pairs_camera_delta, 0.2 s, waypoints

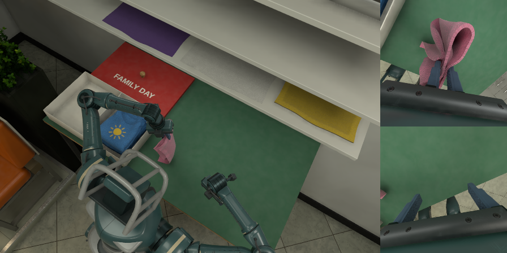R 100 299 1263, -1 41 91, 68 67 -30, 101. L -111 49 1326, 21 50 84, 97 -2 -24, 15. Base. Camera 1420, 5 -49 -87

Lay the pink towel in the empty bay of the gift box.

R: position x=+0 y=+0 z=+0 | L: position x=+18 y=+11 z=+5 rotation rx=+0.2 ry=+0.9 rz=+7.6 grip=-7 | base forward=+0 left=+0 turn_left=+0.0
